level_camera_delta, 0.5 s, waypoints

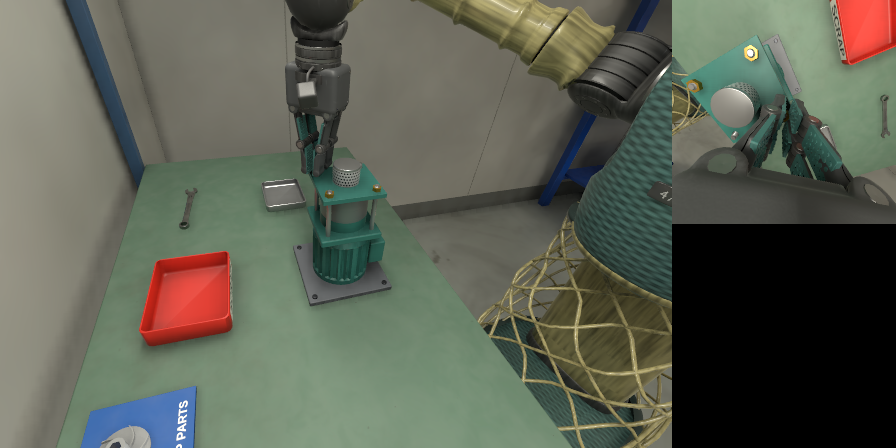R -20 248 492, 0 100 0, -90 0 43, 8. Camera 1234, 3 61 79, 100 -5 0

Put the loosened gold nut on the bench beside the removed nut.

R500500500500506500515
